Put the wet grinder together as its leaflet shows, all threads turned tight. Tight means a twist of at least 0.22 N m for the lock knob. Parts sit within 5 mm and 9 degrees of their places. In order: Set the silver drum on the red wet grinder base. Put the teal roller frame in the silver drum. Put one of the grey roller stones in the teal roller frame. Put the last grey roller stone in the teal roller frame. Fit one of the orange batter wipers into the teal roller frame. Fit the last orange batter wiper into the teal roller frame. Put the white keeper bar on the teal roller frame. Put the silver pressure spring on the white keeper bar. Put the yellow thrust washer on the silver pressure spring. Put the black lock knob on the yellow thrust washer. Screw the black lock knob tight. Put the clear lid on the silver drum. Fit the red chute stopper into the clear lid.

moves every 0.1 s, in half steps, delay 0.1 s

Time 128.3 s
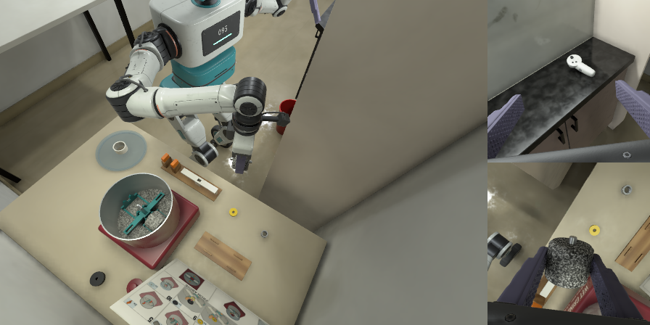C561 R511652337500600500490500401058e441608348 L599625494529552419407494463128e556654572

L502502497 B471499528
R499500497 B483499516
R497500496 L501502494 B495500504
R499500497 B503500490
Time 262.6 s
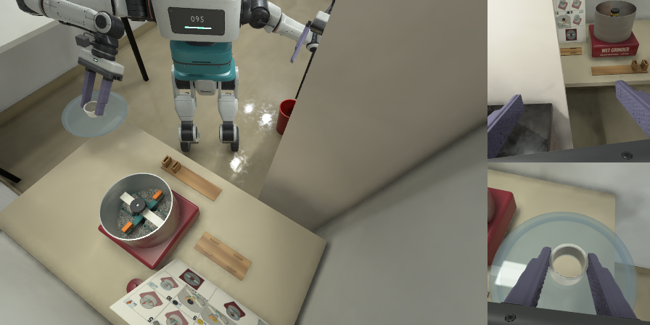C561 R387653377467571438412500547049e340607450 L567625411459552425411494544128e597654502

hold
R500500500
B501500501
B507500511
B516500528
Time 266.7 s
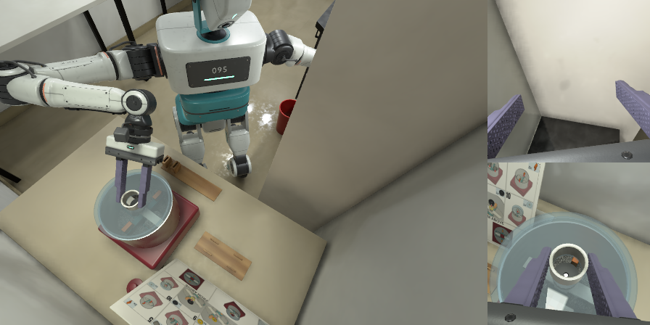C561 R437654299485571431402500522049e372607355 L601625366476552418403494524128e612654461

hold
hold
R501506503499500502500
R501512503
R499514502497500501500
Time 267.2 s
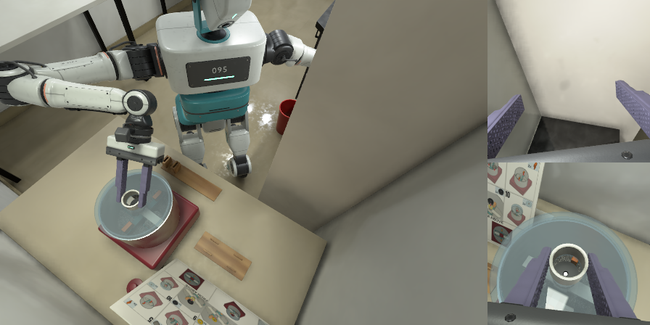C561 R437654300484571431402500522049e372607355 L601625366476552418403494524128e612654461

R500514500
R500514500
R500514500
hold
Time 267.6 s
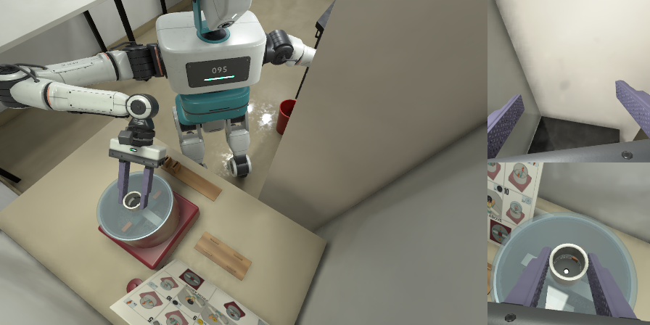C561 R437658300484570430402500522049e373608354 L601625366476552418403494524128e612654461

hold
R499504502500500500519
hold
hold
R500504500
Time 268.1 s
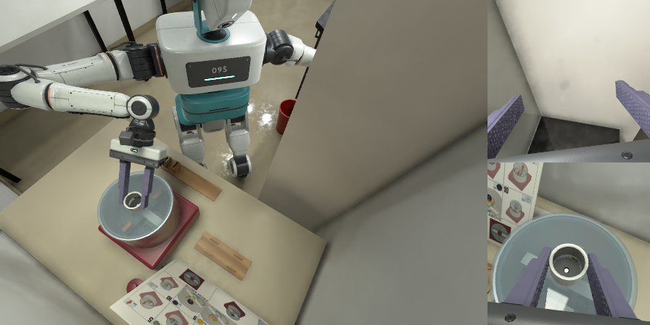C561 R437659300484570430402500522059e373609354 L601625366476552418403494524128e612654461

hold
hold
R500494500
R500472500
R499450497502498501474
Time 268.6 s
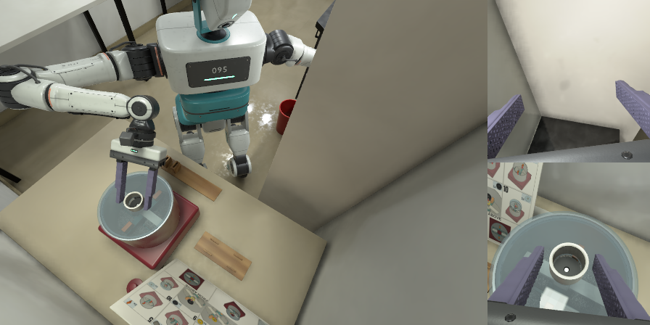C561 R437659300484570430402500522068e373609354 L601625366476552418403494524128e612654461

R491454483502486501500
R481470469502474501500
R475486463503466502500
R474492460503462502500
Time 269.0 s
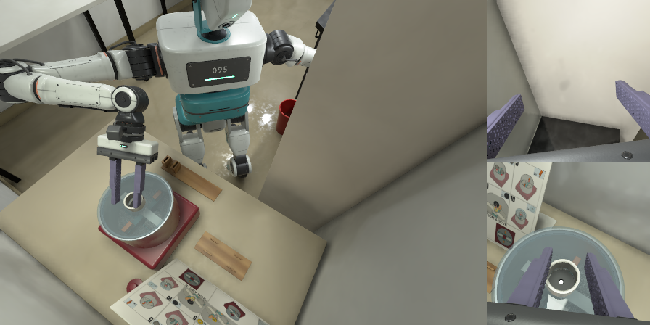C561 R435650296491571430401499512042e368609359 L601625366476552418403494524128e612654461

R475494459502462501500
R476496461502464501500
R475496463503464502500
R476496461503462502500
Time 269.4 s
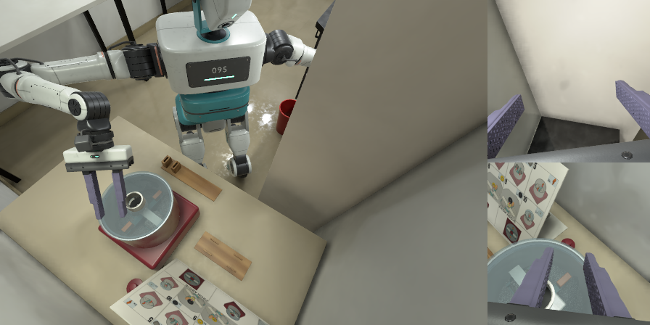C561 R429649288509573432401498485042e359617370 L601625366476552418403494524128e612654461

R477500460503462502500
R480504459503462502500
R486510455503464504500
R492518452503464504500
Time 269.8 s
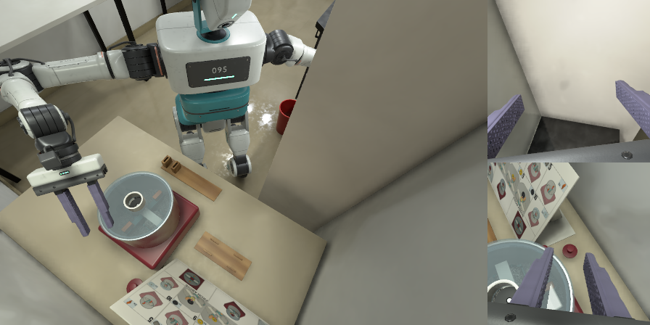C561 R424649279527575440410498457042e357620373 L601625366476552418403494524128e612654461

R498526451503462502500e518484471
R503532446502462501500
R505534446501464503500
R505538446503464504500
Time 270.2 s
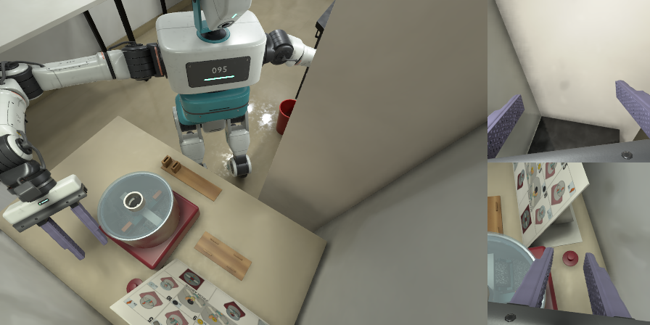C561 R423654268541577451425499434042e361617366 L601625366476552418403494524128e612654461

R505540446503464502500
R504548447503464502500
R507564456501472503500
R510578466499482502500
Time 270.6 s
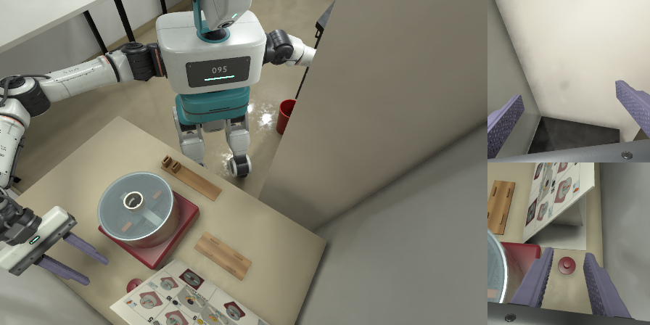C561 R424661258551579465443500418042e373617352 L601625366476552418403494524128e612654461

R510584478497492501500
R510588487
R509588491500500500500
R510584494
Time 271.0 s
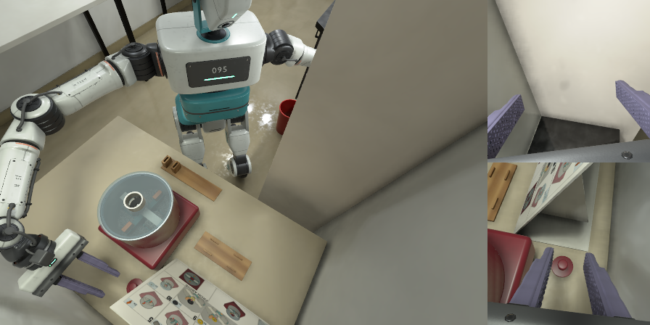C561 R427681251554579471453500412042e380624345 L601625366476552418403494524128e612654461

R510574494
R507558495
R504532497
hold
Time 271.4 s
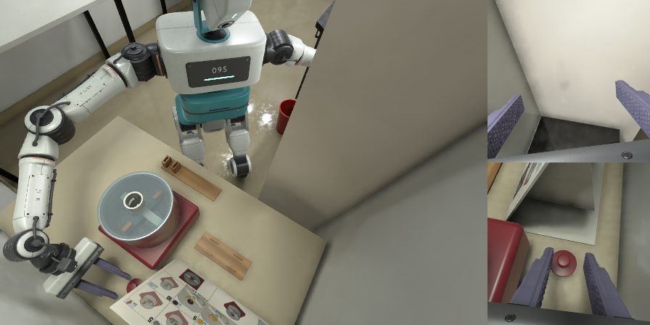C561 R429696250554579472454500411042e383631343 L601625366476552418403494524128e612654461

hold
hold
R506518501
R513536501e509508496
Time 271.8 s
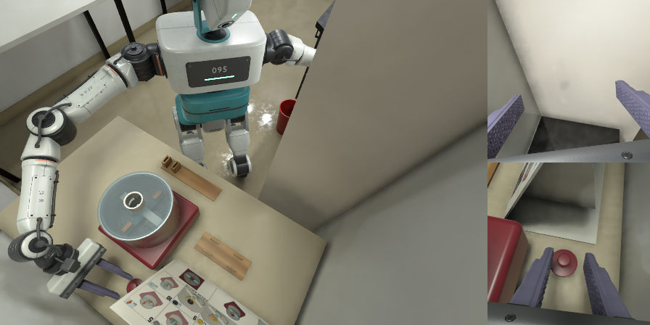C561 R429698250554579471453500412042e383632343 L601625366476552418403494524128e612654461

R517544498
R515542494
R511536497
R505526498
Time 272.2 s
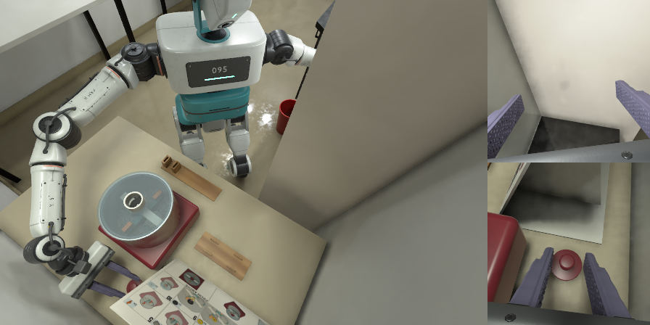C561 R432707250554579472454500411042e386635341 L601625366476552418403494524128e612654461

R503514499
hold
hold
R500500500500500500460
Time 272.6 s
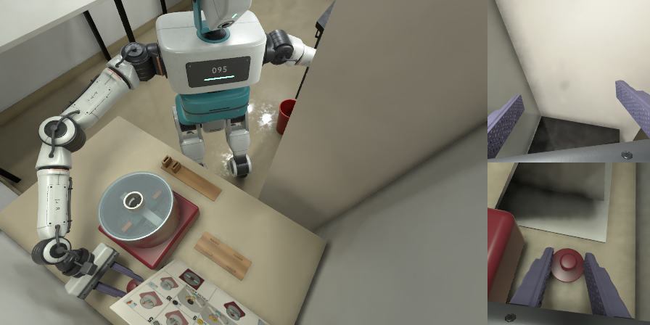C561 R433711249554579471453500412042e388637341 L601625366476552418403494524128e612654461

R500500500500500500460
R500500500500500500460
hold
R500500500500500500461
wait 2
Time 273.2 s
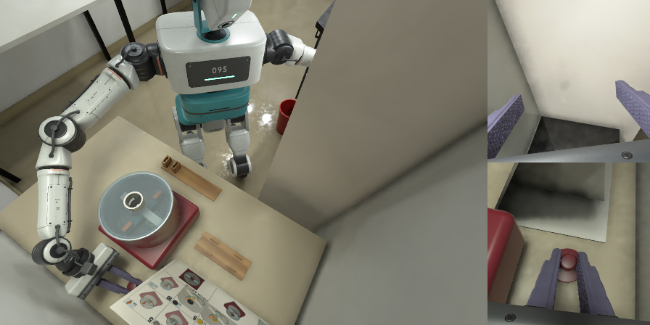C561 R433711249554579471453500412021e388637341 L601625366476552418403494524128e612654461

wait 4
R500476500
R500448500
R498426499
R500418500
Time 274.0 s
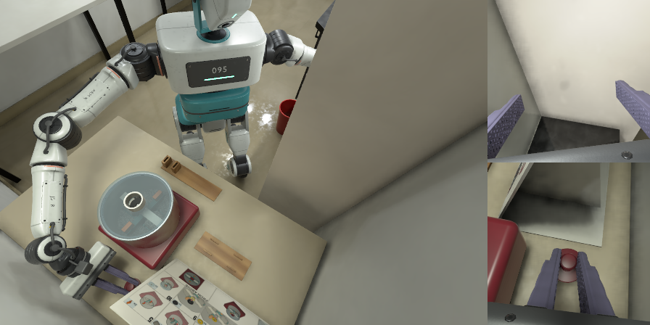C561 R433703249554579471453500412021e386634341 L601625366476552418403494524128e612654461

R502414501
R501414503
R492414507
R481414513
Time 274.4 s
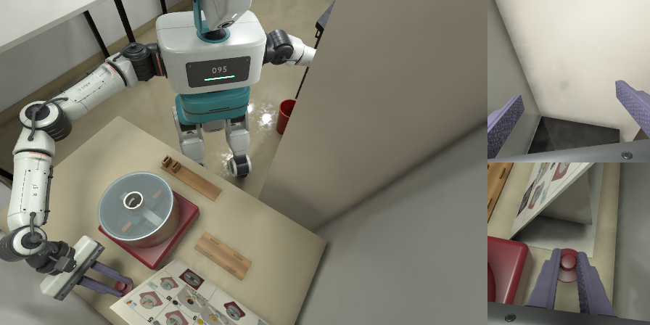C561 R433685250554579471453500412021e383626343 L601625366476552418403494524128e612654461

R472412521e473460524
R464412532
R469414547
R478420559
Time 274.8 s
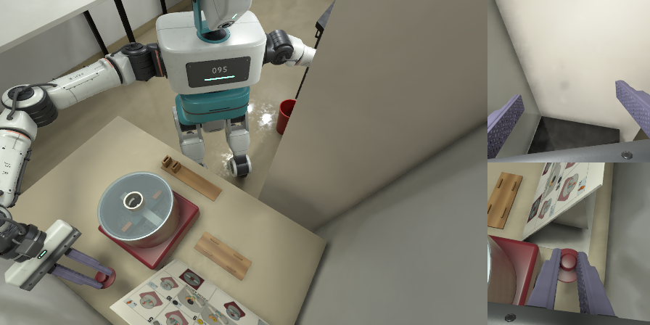C561 R426665256554579471453500412021e377618348 L601625366476552418403494524128e612654461

R493434574
R507446586
R515454591
R519460589
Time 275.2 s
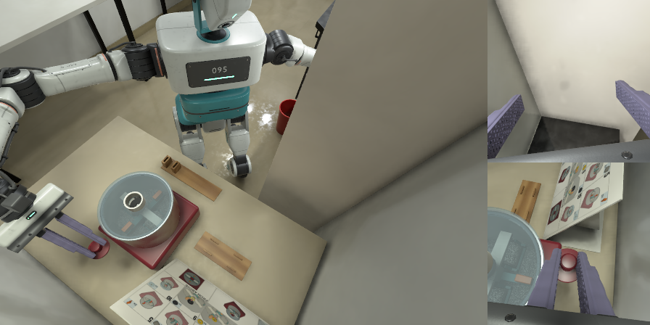C561 R426652272554579470453499412021e366615360 L601625366476552418403494524128e612654461

R519470573
R514478553
R508488527
R504496509
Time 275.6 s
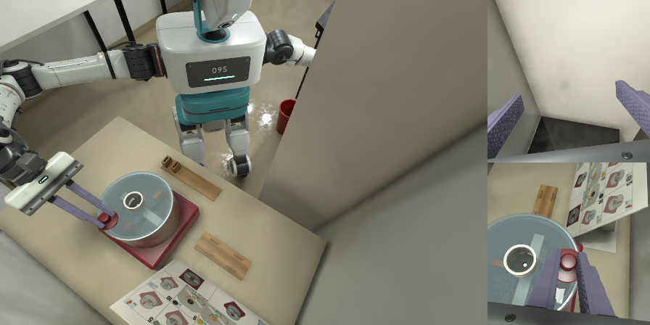C561 R429645286554579471453499412021e360617368 L601625366476552418403494524128e612654461

hold
hold
R510502515
R519502531
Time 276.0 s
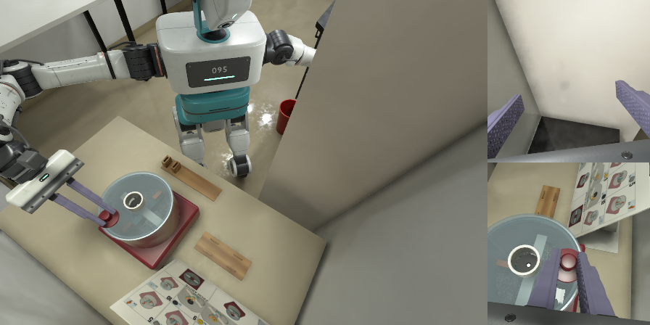C561 R429645287554579471453500412021e359617369 L601625366476552418403494524128e612654461

R522502538
R522502538
R522504538
R522504538
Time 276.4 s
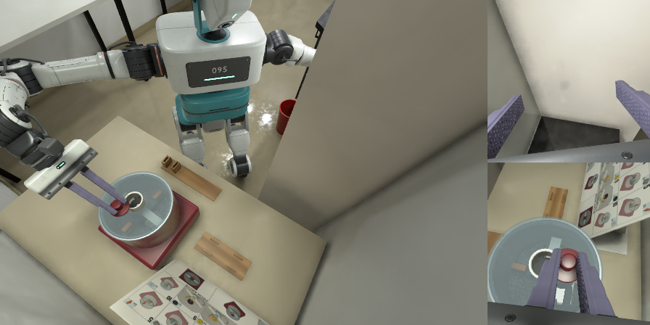C561 R434646295554579471453500412021e357619372 L601625366476552418403494524128e612654461

R520506530
R514508519
R508512511
R502516505
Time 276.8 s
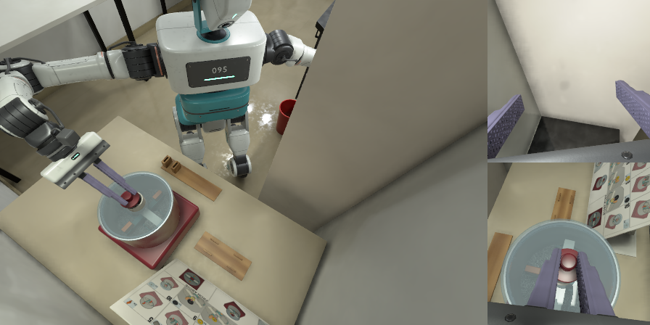C561 R438647301554579471453500412021e356620374 L601625366476552418403494524128e612654461

R499516502
R500514500
R498516499
R498520499
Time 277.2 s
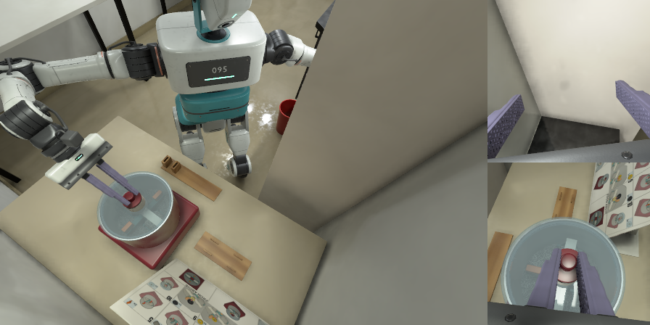C561 R438650301555579471453500412021e356621375 L601625367476552418403494524128e612654461

R498524499
R498524499
R498524499
R498526499
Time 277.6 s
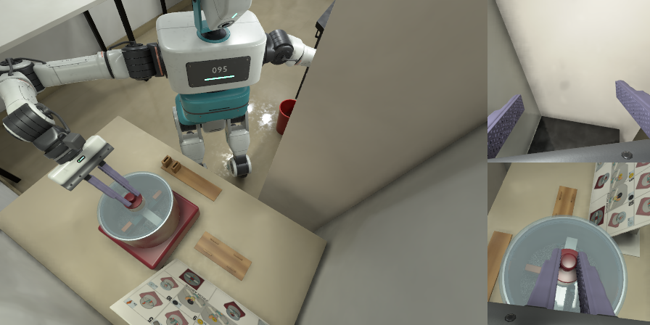C561 R438652301555578471453500412021e355622376 L601625367476552418403494524128e612654461

R498528499
hold
hold
R498522499
R498516499
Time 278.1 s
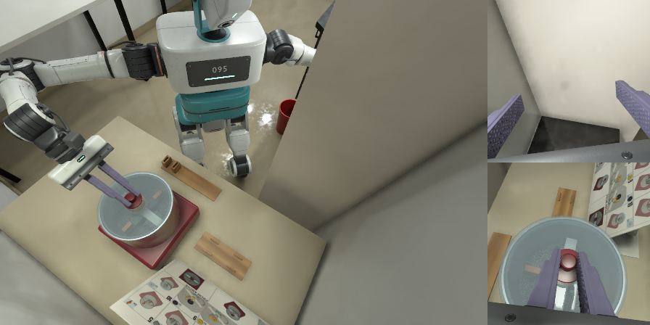C561 R439652301556577470453499412021e355622376 L601625367476552418403494524128e612654461

R498510499
R498504499503500504518
hold
hold
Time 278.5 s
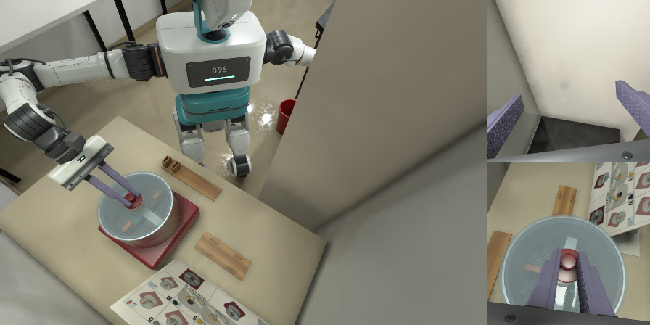C561 R438652301555578471453499412021e355622376 L601625367476552418403494524128e612654461

R498504499502500501500
hold
hold
R500494500500500500540
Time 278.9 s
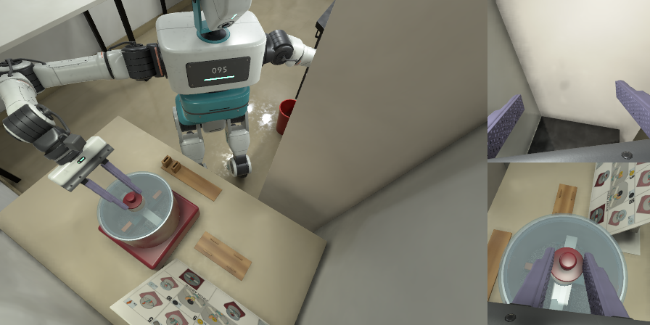C561 R438652301554579471453500412039e355622375 L601625366476552418403494524128e612654461

R496478503
R487458507
R465448517
R445446529
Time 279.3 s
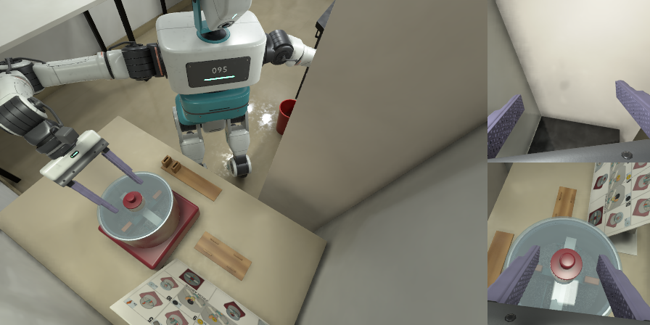C561 R436646302554579471453500412079e356621375 L601625366476552418403494524128e612654461

R433450534
R433456534
R445466529
R459476520
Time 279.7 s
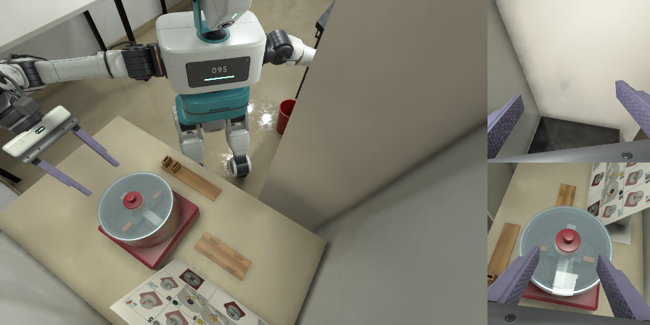C561 R422635309554579471453500412079e353624382 L601625366476552418403494524128e612654461

R478488511
hold
hold
hold
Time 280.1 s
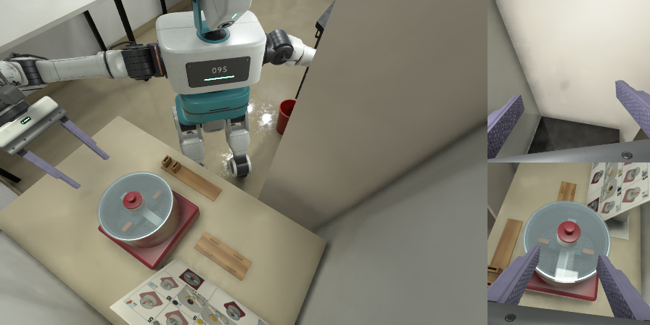C561 R418633312554579471453500412079e352625384 L601625366476552418403494524128e612654461

hold
hold
hold
hold
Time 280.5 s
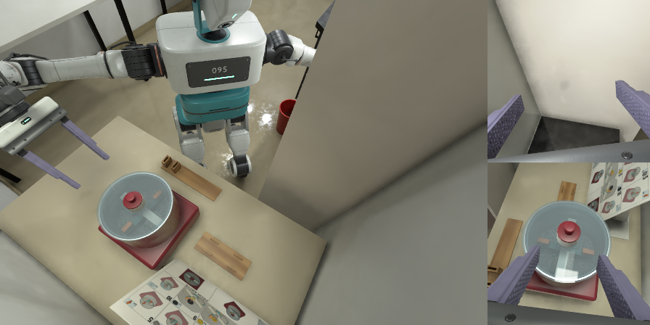C561 R418633312554579471453500412079e352625384 L601625366476552418403494524128e612654461

hold
hold
hold
hold
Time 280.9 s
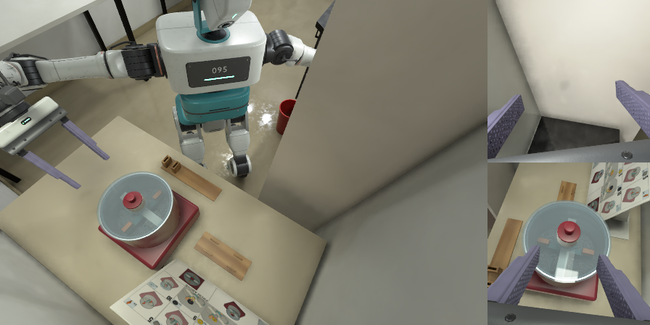C561 R418633311554579471453500412079e352625384 L601625366476552418403494524128e612654461

done
